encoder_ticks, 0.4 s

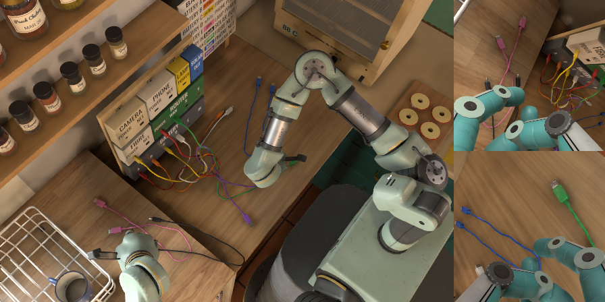R joints 113 4 -126 119 -118 109 149, 396 -147 117, 16 -62 -76, -15 75 -64, 21, tips 0 28 102, 11 7 146, -12 7 147. L joints 128 77 -107 121 -108 77 0, 486 339 298, 58 -27 -77, 70 -32 64, 21, tips 0 -28 102, 12 -7 146, -11 -7 146. Torso joints 387. Base. Camera 148 435 1333, 27 -36 -89, -77 -64 2
3333,2089,610,3407,705,3286,3741,21,0,28,102,11,7,146,-12,7,147,3503,2928,830,3425,814,2924,2046,21,0,-28,102,12,-7,146,-11,-7,146,387,0,0,2048

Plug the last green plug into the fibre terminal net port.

3193,2145,631,3362,680,3359,3856,21,0,28,100,11,7,147,-12,7,147,3503,2928,830,3425,814,2924,2046,21,0,-27,100,12,-8,146,-11,-7,146,387,0,0,2048
